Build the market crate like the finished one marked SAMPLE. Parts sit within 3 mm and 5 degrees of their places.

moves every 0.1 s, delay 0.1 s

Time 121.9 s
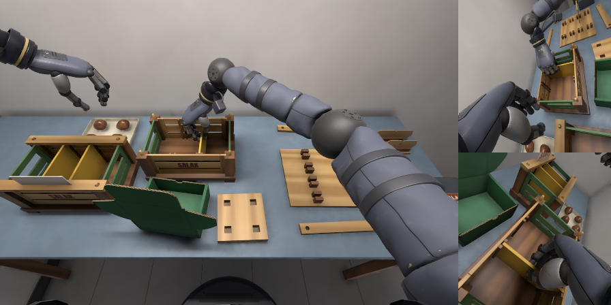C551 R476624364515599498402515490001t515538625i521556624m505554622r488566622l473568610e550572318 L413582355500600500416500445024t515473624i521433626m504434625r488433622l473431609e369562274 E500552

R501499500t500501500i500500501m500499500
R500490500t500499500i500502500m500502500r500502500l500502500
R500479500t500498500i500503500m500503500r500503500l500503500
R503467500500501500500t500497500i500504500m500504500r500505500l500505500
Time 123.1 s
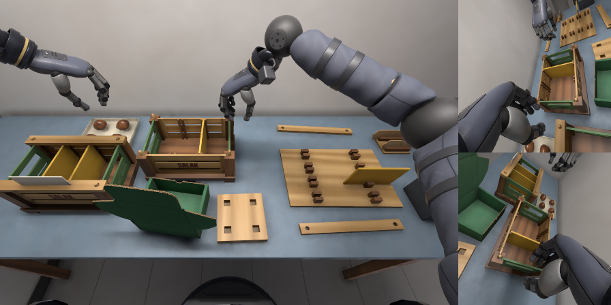C551 R512595357511599494406513531028t515525624i521568625m504568625r488569622l472571610e593561310 L413582354500600500416500445024t515473624i521433626m504434625r488433622l473431609e369562274 E500552

R561493488500520500500
R562495488500520500500
R561496487500520500500
R561497487500520500500
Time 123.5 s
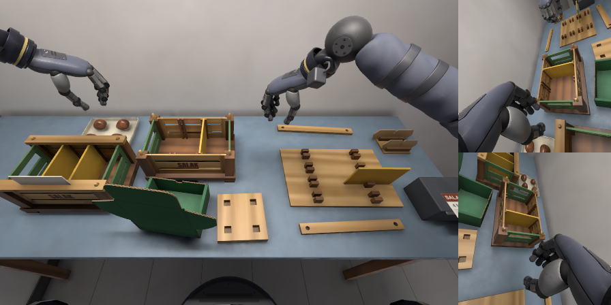C551 R538592352508599492420512559028t515525624i521568625m504568625r488569622l472571610e615560294 L413582354500600500416500445024t515473624i521433626m504434625r488433622l473431609e369562274 E500552

R561498488500520500500
R561500488501520500500e533492452
R561502488501520500500
R561503488501520500500
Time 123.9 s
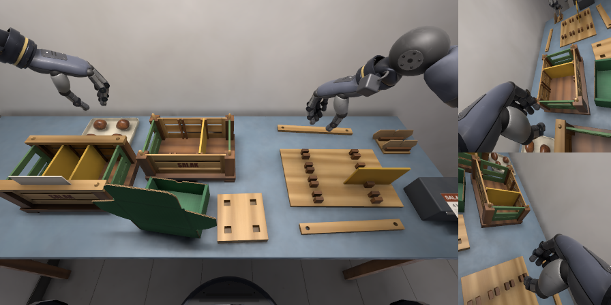C551 R565593346505599491441510580028t515525624i521568625m504568625r488569622l472571610e629557273 L413582355500600500416500445024t515473624i521433626m504434625r488433622l473431609e369562274 E500552

R561506488500520500500
R560510488500520500500
R559514488501520499500
R557520488501519499500
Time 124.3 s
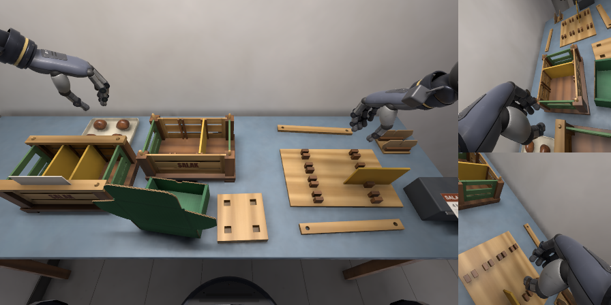C551 R591597341502600491468509594028t515525624i521568625m504568625r488569622l472571610e636555253 L413582354500600500416500445024t515473624i521433626m504434625r488433622l473431609e369562274 E500552

R553528489500517500500
R545538491500515500500
R534546493501512499500
R520549496501507499500
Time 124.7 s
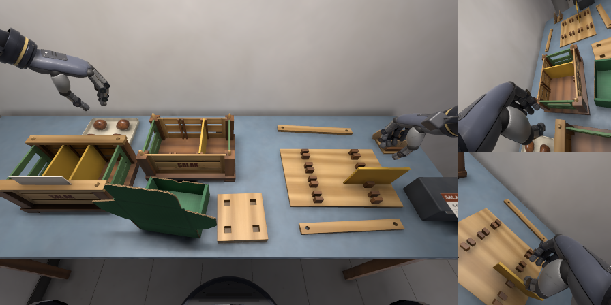C551 R611612337500600491491509599028t515525624i521568625m504568625r488569622l472571610e638553241 L413582355500600500416500445024t515473624i521433626m504434625r488433622l473431609e369562274 E500552

R508545499
R502534500
R500523500
R499511500
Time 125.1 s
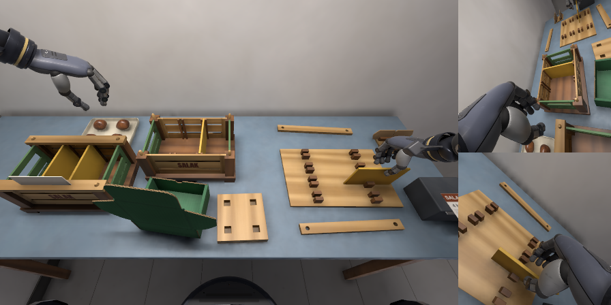C551 R613628337500600492492508599028t515525624i521568625m504568625r488569622l472571610e637555243 L413582354500600500416500445024t515473624i521433626m504434625r488433622l473431609e369562274 E500552

hold
hold
hold
hold
R501500497502500500500
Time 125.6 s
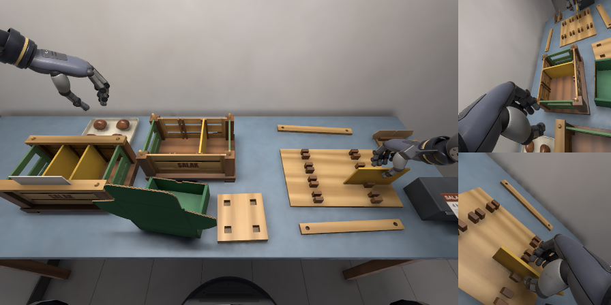C551 R613629337501600492492508599028t515525624i521568625m504568625r488569622l472571610e638555243 L413582354500600500416500445024t515473624i521433626m504434625r488433622l473431609e369562274 E500552

R502500495505500500500
R501499496
hold
hold
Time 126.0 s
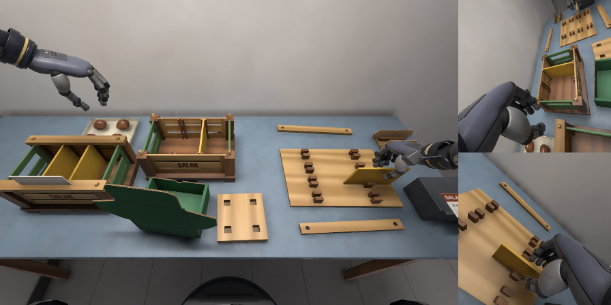C551 R613629336501600496492504600028t515525624i521568625m504568625r488569622l472571610e638554241 L413582355500600500416500445024t515473624i521433626m504434625r488433622l473431609e369562274 E500552

hold
Rt499503501i501498500m499497500r500496500l500497500
R500500500m500497500
Rt500504501i501498501m500497500
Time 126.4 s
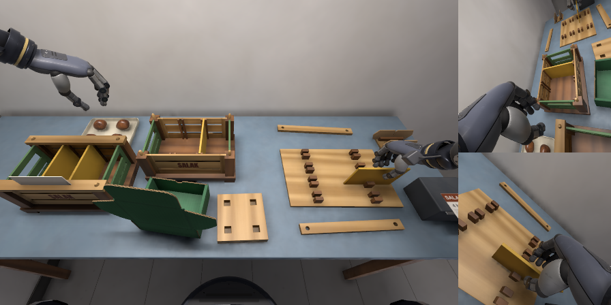C551 R613629336501600496492504600024t515527625i522567625m503566625r488566622l472568610e638554241 L413582355500600500416500445024t515473624i521433626m504434625r488433622l473431609e369562274 E500552

Rt501506500i500498500m500496499
Rt501507500i500497500m500496499
Rt501507499i500496499m500496499
Rt501507499m500496500
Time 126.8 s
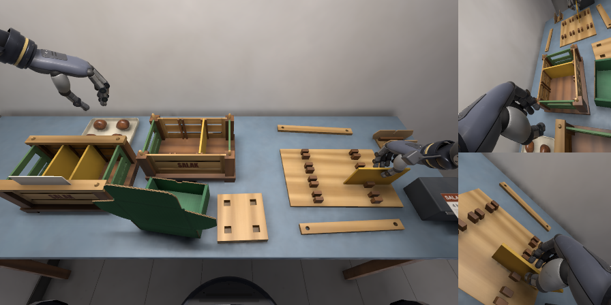C551 R613629336501600496492504600013t516534625i522563625m504562624r488565622l472568610e638554241 L413582354500600500416500445024t515473624i521433626m504434625r488433622l473431609e369562274 E500552

Ri499496499m500496499
Rm500496499
Ri500497500m501496499
Ri500497500m501496499
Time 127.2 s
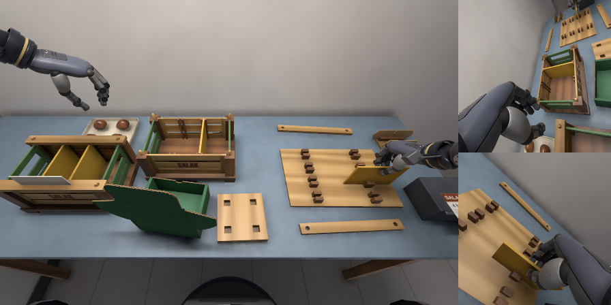C551 R613629336501600496492504600005t516539624i521559625m504557623r488565622l472568610e638554241 L413582354500600500416500445024t515473624i521433626m504434625r488433622l473431609e369562274 E500552

Rt500502499i500497499m501496498
R500498500t499504499i499496499m500495498
R500490499t499506498i499496498m500495497
R500480499t499508498i500496499
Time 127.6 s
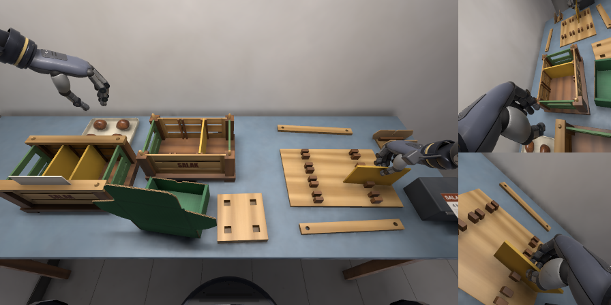C551 R613627335500600496492504600002t516538625i521557624m504554622r488565622l472568610e638553240 L413582354500600500416500445024t515473624i521433626m504434625r488433622l473431609e369562274 E500552

R500470500t498509498i500496499m500495498
R496462501500499500500t499510497m500496498
R482461508499492500500
R466465515499485500500
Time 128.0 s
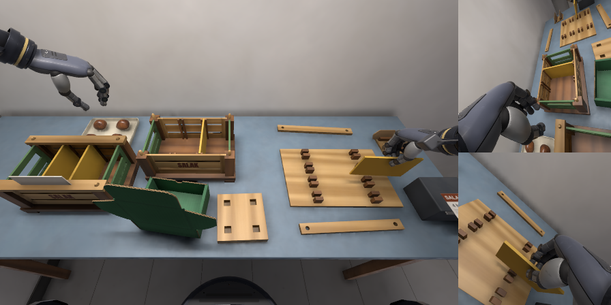C551 R610612337501600496488504599002t516539625i521557624m504554622r488565622l472568610e638552240 L413582355500600501416500445024t515473624i521433626m504434625r488433622l473431609e369562274 E500552

R454473521498480500500
R449480523498477500500e495512544
R446486524498476500500e491510548
R447488523499476499500e487508550
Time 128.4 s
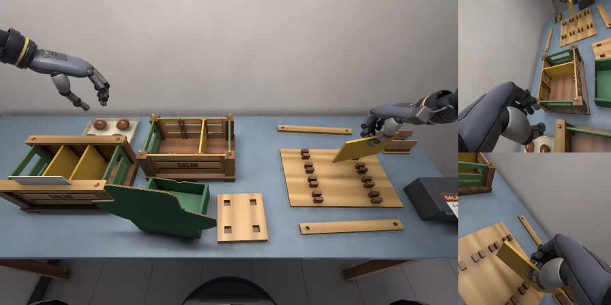C551 R589603346503600494456507590002t516539625i521557624m504554622r488565622l472568610e635557257 L413582354500600500416500445024t515473624i521433626m504434625r488433622l473431609e369562274 E500552

R451492520499478499500
R458493518499482500500
R470495513500487500500
R481497508500491500500
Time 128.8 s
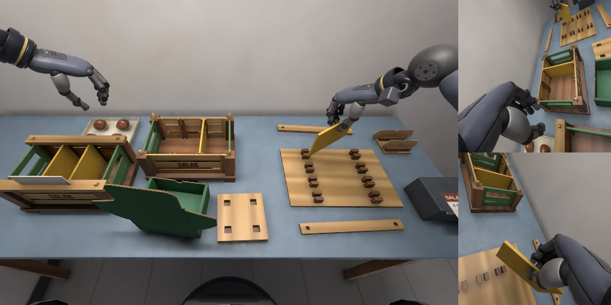C551 R571599354506600494433508574002t516539625i521557624m504554622r488565622l472568610e629560274 L413582354500600500416500445024t515473624i521433626m504434625r488433622l473431609e369562273 E500552

R491499503
R498500501500499500500
R500500500
hold
B500500501
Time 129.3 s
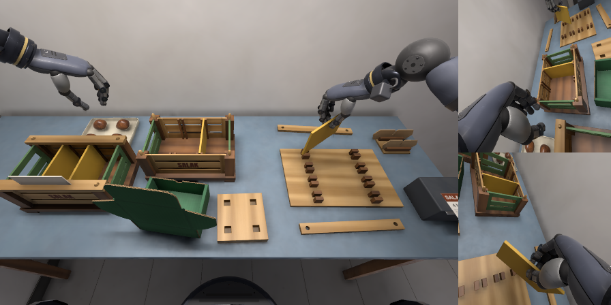C551 R569599355506600494430509571002t516539625i521557624m504554622r488565622l472568610e627560277 L413582355500600500416500445024t515473624i521433626m504434625r488433622l473431609e369562274 E500552

B500500511
B500500529
R498499500 L498500499 B500500546
B500500553
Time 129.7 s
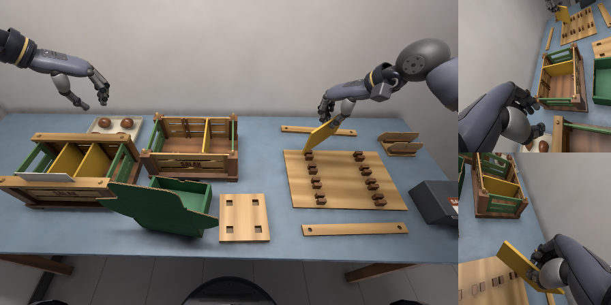C551 R568599355506600494431508571002t516539625i521557624m504554622r488565622l472568610e625560280 L413582354500600500416500445024t515473624i521433626m504434625r488433622l473431609e367562271 E500552

L497501499500500500500 B500500548
R500500500 B500500534
L503499500 B500500515
R504501499
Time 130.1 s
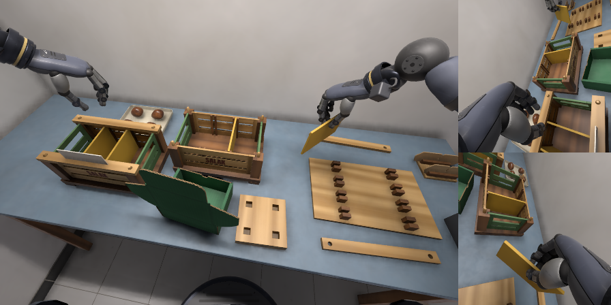C551 R568599355506600494430509571002t516539625i521557624m504554622r488565622l472568610e628560278 L413582354500600500416500445024t515473624i521433626m504434625r488433622l473431609e370562273 E500552

L503499501
hold
R499499500
hold
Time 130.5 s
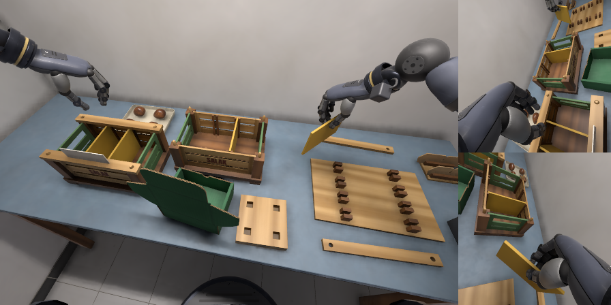C551 R568599355506600494431509571002t516539625i521557624m504554622r488565622l472568610e627560277 L413582355500600500416500445024t515473624i521433626m504434625r488433622l473431609e369562274 E500552

hold
hold
R498491500
R493481501500498500500
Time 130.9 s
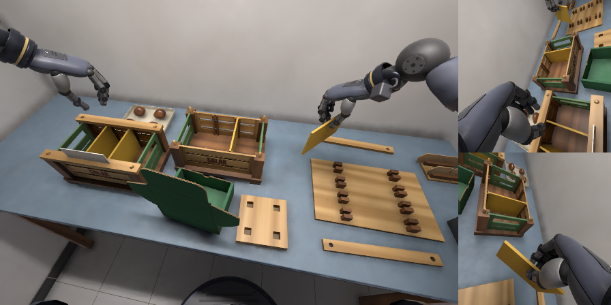C551 R569599355506600494431509571002t516539625i521557624m504554622r488565622l472568610e627560277 L413582355500600500416500445024t515473624i521433626m504434625r488433622l473431609e369562274 E500552

R480475503499495500500
R466475506499491500500
R453481508499488500500
R445488509499486500500
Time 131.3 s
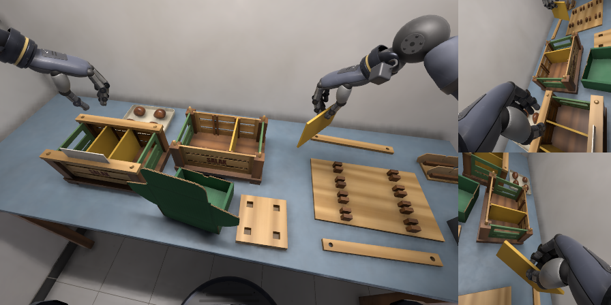C551 R558589357507600493424509564002t516539625i521557624m504554622r488565622l472568610e620558288 L413582355500600500416500445024t515473624i521433626m504434625r488433622l473431609e369562274 E500552

R442494510499485501500e466496538
R442498510499485501500
R442501510499485500500
R442503509499485500500
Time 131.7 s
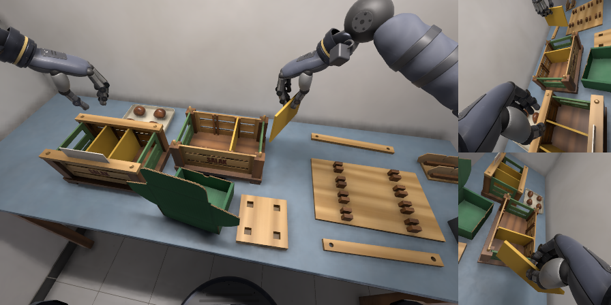C551 R533586361508599493411510545002t516539625i521557624m504554622r488565622l472568610e604557304 L413581355500600500416500445024t515473624i521433626m504434625r488433622l473431609e369561274 E500552

R442505509499485501500
R442506509499485501500
R443507509499485500500e446498522
R444508509499486500500e444496518
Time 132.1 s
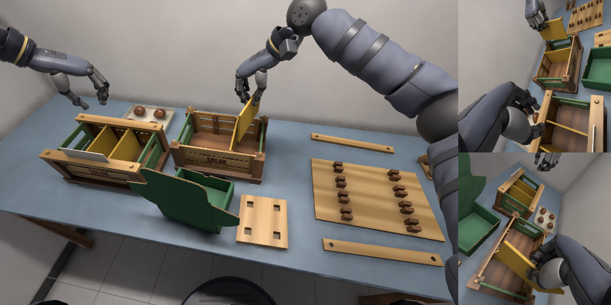C551 R507589365509599492403510523002t516539625i521557624m504554622r488565622l472568610e581557316 L413582355500600500416500445024t515473624i521433626m504434625r488433622l473431609e369561274 E500552

R449507508500487500500
R457507507500489500500
R469504505500492500500
R480503503500495500500
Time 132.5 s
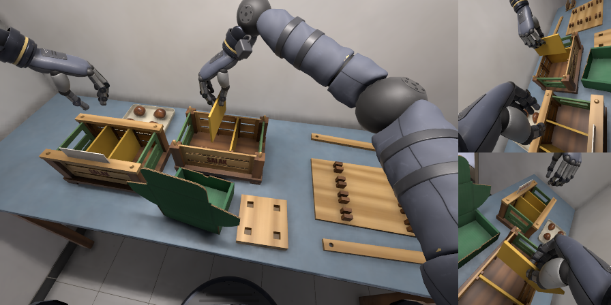C551 R487592368511599493401511505002t516539625i521557624m504554622r488565622l472568610e559556320 L413582355500600500416500445024t515473624i521433626m504434625r488433622l473431609e369562274 E500552

R491501501
hold
hold
hold
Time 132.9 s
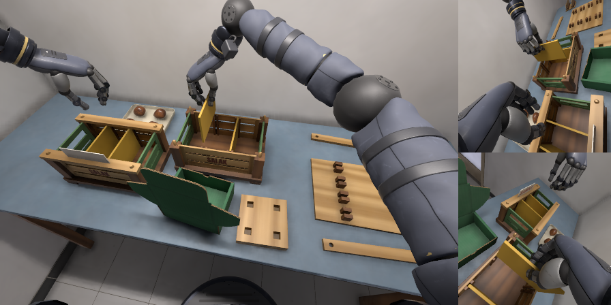C551 R483593369511599493401511502002t516539625i521557624m504554622r488565622l472568610e556556320 L413582355500600500416500445024t515473624i521433626m504434625r488433622l473431609e369562274 E500552

hold
R500504500
R501508500
R501509500500500501500
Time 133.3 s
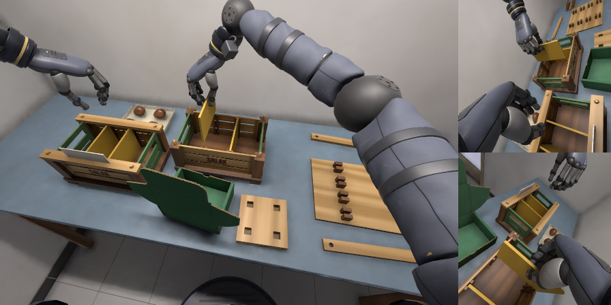C551 R483594369511599493401511502002t516539625i521557624m504554622r488565622l472568610e556557320 L413582355500600500416500445024t515473624i521433626m504434625r488433622l473431609e369562274 E500552

R500508500
R500506500
R500505500
R500506500
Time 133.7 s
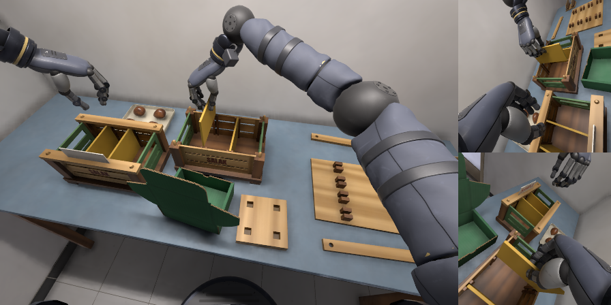C551 R483597369510599493401510502002t516539625i521557624m504554622r488565622l472568610e557559320 L413582355500600500416500445024t515473624i521433626m504434625r488433622l473431609e369562274 E500552

R501506500
R501504500500499500500
hold
hold
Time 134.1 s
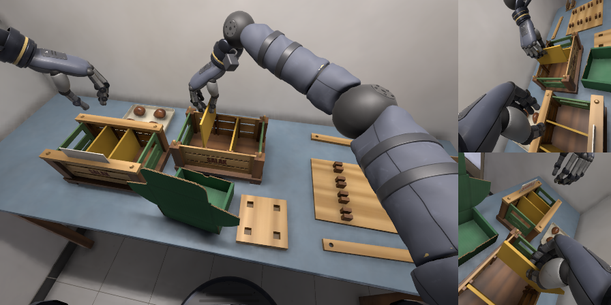C551 R483600369510599493401510501002t516539625i521557624m504554622r488565622l472568610e557560320 L413582355500600500416500445024t515473624i521433626m504434625r488433622l473431609e369562274 E500552

hold
R500510500
R501522500
R501532500e502513498
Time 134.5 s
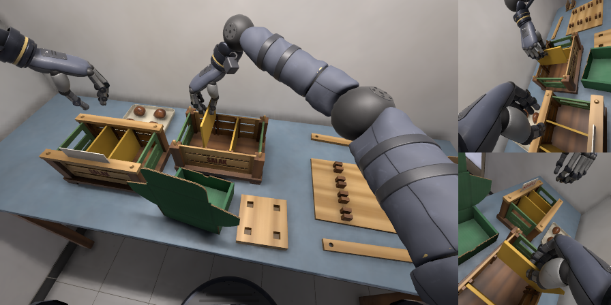C551 R483604369510599493401510501002t516539625i521557624m504554622r488565622l472568610e557563319 L413582355500600500416500445024t515473624i521433626m504434625r488433622l473431609e369562274 E500552

R500535500
R500536499
R499532499
R500524500
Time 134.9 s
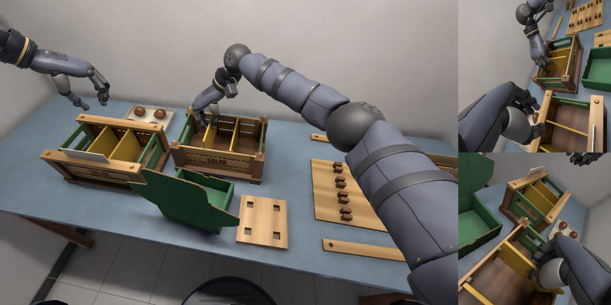C551 R483620369510599493401510501002t516539625i521557624m504554622r488565622l472568610e556570318 L413582355500600500416500445024t515473624i521433626m504434625r488433622l473431609e369562274 E500552

R500516500
R500508500
R500502499
hold
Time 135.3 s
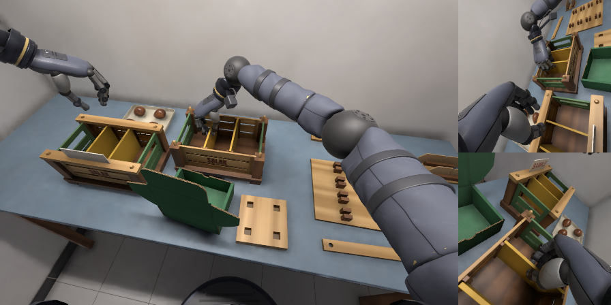C551 R483624369510599493401510501002t516539625i521557624m504554622r488565622l472568610e556572318 L413582355500600500416500445024t515473624i521433626m504434625r488433622l473431609e369562274 E500552

hold
Rt498500500i500497499m500497499
Rt499500500i500499500m500499500
Rt500500499i500501500m500501500r500501500l500501500
Rt500499499i500503500m500503500r500503500l500503500
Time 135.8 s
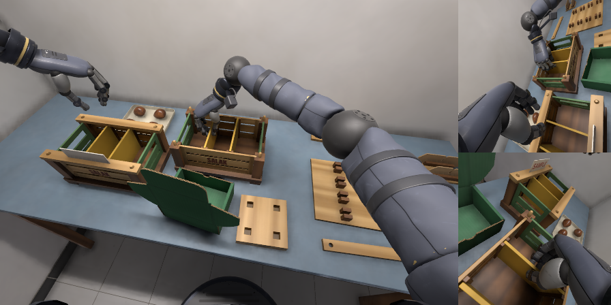C551 R483624369510599493401510501003t515537625i521557625m504554622r488565622l472568610e556573318 L413582355500600500416500445024t515473624i521433626m504434625r488433622l473431609e369562274 E500552

Rt500498500i500504500m500504500r500504500l500504500
Rt500496500i500505500m500505500r500505500l500505500
Rt500486500i500512501m500514502r500511500l500510500
Rt500480500i500519501m500521503r500513500l501514500
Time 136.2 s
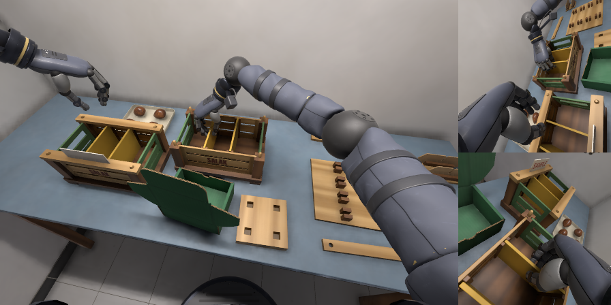C551 R483624369510599493401510501012t515534625i521562625m504559622r488571622l472573610e556573318 L413582355500600500416500445024t515473624i521433626m504434625r488433622l473431609e369562274 E500552

Ri500514501m500516503r500511500l501509499
Rm500508501r500504499l500503499
Rr500498499l499498500
Rr500496500l500497500
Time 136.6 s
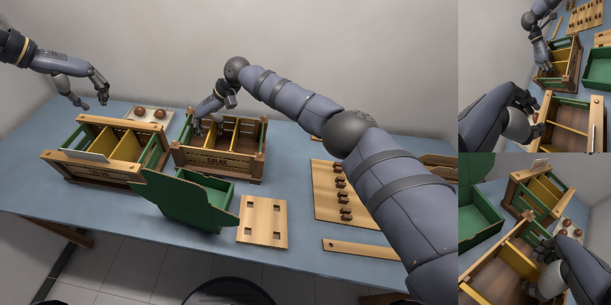C551 R483624369510599493401510501047t515516625i521578626m504578625r488582622l473584609e556573318 L413582355500600500416500445024t515473624i521433626m504434625r488433622l473431609e369562274 E500552

hold
Rl500499500
R500498500
R501489500
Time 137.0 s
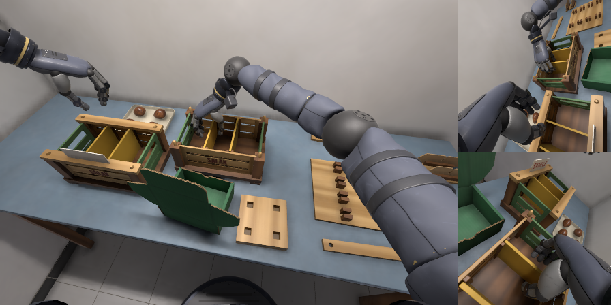C551 R483624369510599493401510501048t515515625i521578626m504578625r488579622l473581609e556572318 L413582355500600500416500445024t515473624i521433626m504434625r488433622l473431609e369562274 E500552

R503477500500501500500
R508463501500503500500
R515452502500506501500e521476503
R527450502500510501500
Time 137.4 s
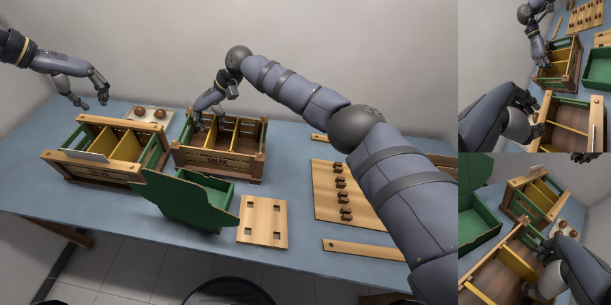C551 R485612369510599493401510504048t515515625i521578626m504578625r488579622l472581609e561566319 L413582355500600500416500445024t515473624i521433626m504434625r488433622l473431609e369562274 E500552

R539454503501514500500
R549463504501518501500
R556472506501522501500
R561482506500523501500e552492482
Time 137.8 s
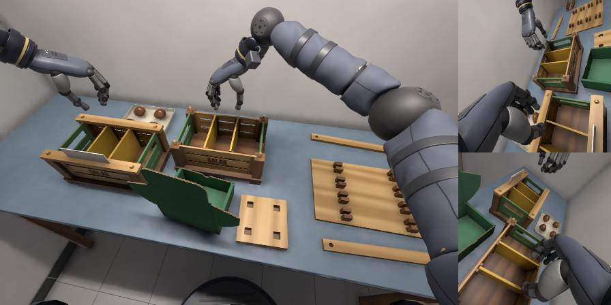C551 R503594371507600493404508528048t515515625i521578626m504578625r488579622l472581609e582559315 L413582355500600500416500445024t515473624i521433626m504434625r488433622l473431609e369562274 E500552

R562489506501524501500e550493479
R563496506501524501500e548496475
R563501505501524500500
R563504506501524500500
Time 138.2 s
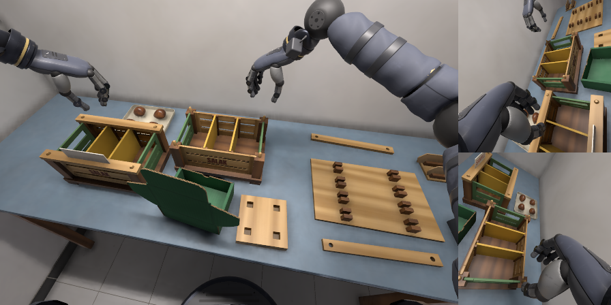C551 R530589374502600493420506560048t515515625i521578626m504578625r488579622l472581609e603557305 L413582355500600500416500445024t515473624i521433626m504434625r488433622l473431609e369562274 E500552

R563507506502524500500
R563509505502524500500
R562511505501524500500
R561514506501524500500e522502475
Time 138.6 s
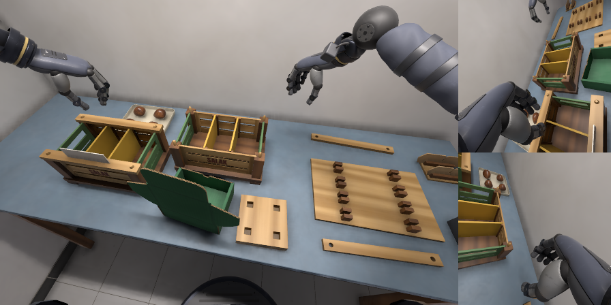C551 R558593376500600495448504585048t515515625i521578626m504578625r488579622l472581609e616559293 L413582355500600500416500445024t515473624i521433626m504434625r488433622l473431609e369562274 E500552

R560517506502523499500e519501477
R559521505502523499500e516503479
R558525505501522499500e513506480
R556529505501521499500e509505486
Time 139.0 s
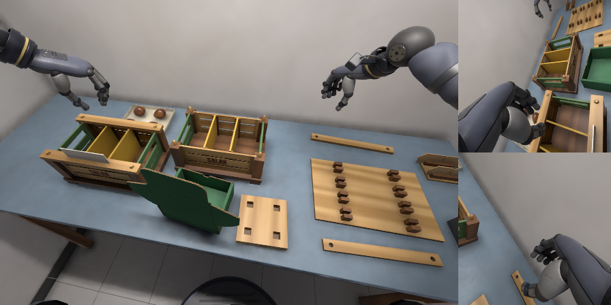C551 R584601379499600497481502598048t515515625i521578626m504578625r488579622l472581609e623560283 L413582355500600500416500445024t515473624i521433626m504434625r488433622l473431609e369562274 E500552

R553534505501520499500
R547540504501519499500
R541547504501516499500
R533553503501513499500
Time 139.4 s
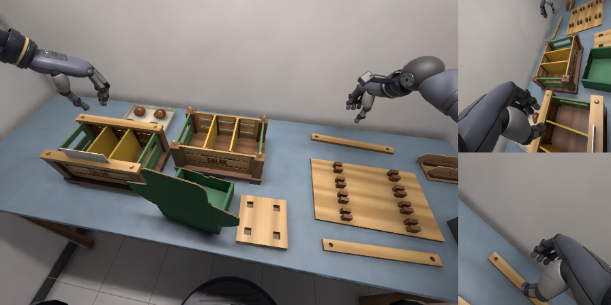C551 R606617381499600499510501600048t515515625i521578626m504578625r488579622l472581609e625565280 L413582355500600500416500445024t515473624i521433626m504434625r488433622l473431609e369562274 E500552

R524556502501510499500
R514554502501506499500
R507548501e492516506
R501535500e493511506
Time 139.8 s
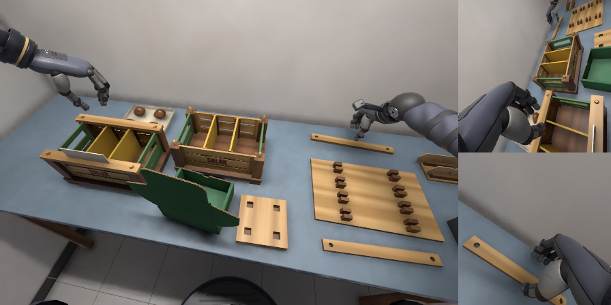C551 R615640382500600500522500597048t515515625i521578626m504578625r488579622l472581609e622573281 L413582355500600500416500445024t515473624i521433626m504434625r488433622l473431609e369562274 E500552

R500522500
R499511500
hold
hold
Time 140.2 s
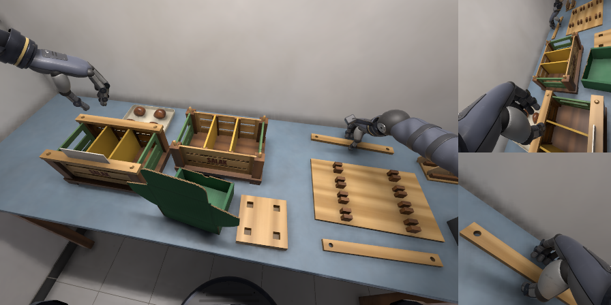C551 R616649382500600500522500598048t515515625i521578626m504578625r488579622l472581609e621576283 L413582355500600500416500445024t515473624i521433626m504434625r488433622l473431609e369562274 E500552

R500499500
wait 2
Rt500505500i500494500m500495501r500495500l500496500
Rm500495501
Rt500505500i500494500m500495500r500495500l500496500
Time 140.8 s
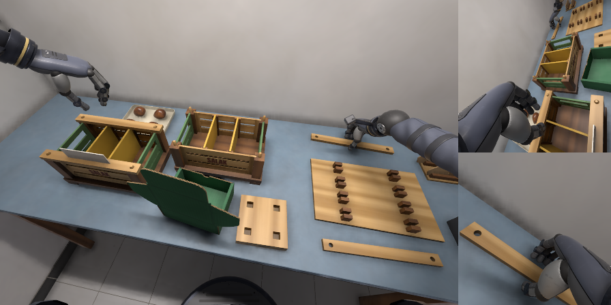C551 R616649382500600500522500598041t515518625i521574626m504574626r488575622l472578609e621575282 L413582355500600500416500445024t515473624i521433626m504434625r488433622l473431609e369562274 E500552

Rt500505500i500493500m500494500r500494500l500496500
Rt500504500i500494500m500494500r500494500l500496500
Rt500505500i500493500m500494500r500494500l500496500
Rt500505500i500493500m500494500r500494500l500495500
